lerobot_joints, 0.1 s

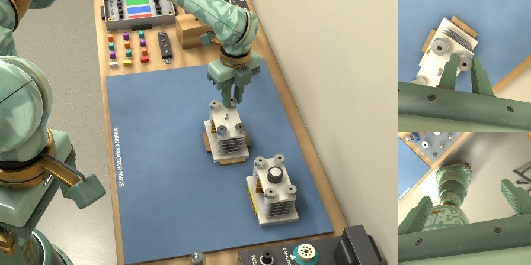R joints 137 47 -102 106 -101 127 -166, 385 -221 1308, 0 0 -100, 0 -100 0, 110. L joints 60 64 -65 93 107 -102 -162, 454 411 966, 0 0 -100, 65 76 0, 21. Torso joints 408. Base. Camera 663 -512 1864, -20 65 -73, 95 30 0
{"right_j1.pos": 136.9, "right_j2.pos": 46.6, "right_j3.pos": -101.7, "right_j4.pos": 105.6, "right_j5.pos": -101.3, "right_j6.pos": 126.7, "right_j7.pos": -165.5, "right_grip.pos": 100, "left_j1.pos": 59.6, "left_j2.pos": 64.0, "left_j3.pos": -64.5, "left_j4.pos": 92.7, "left_j5.pos": 107.1, "left_j6.pos": -102.2, "left_j7.pos": -162.5, "left_grip.pos": 20, "t1.pos": 408.3, "forward.pos": 0.0, "left.pos": 0.0, "turn_left.pos": 0.0}

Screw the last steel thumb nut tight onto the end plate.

{"right_j1.pos": 136.9, "right_j2.pos": 46.6, "right_j3.pos": -101.7, "right_j4.pos": 105.6, "right_j5.pos": -101.3, "right_j6.pos": 126.7, "right_j7.pos": -165.5, "right_grip.pos": 100, "left_j1.pos": 59.9, "left_j2.pos": 64.0, "left_j3.pos": -64.9, "left_j4.pos": 92.6, "left_j5.pos": 107.1, "left_j6.pos": -102.0, "left_j7.pos": -156.1, "left_grip.pos": 33, "t1.pos": 408.2, "forward.pos": 0.0, "left.pos": 0.1, "turn_left.pos": 0.0}
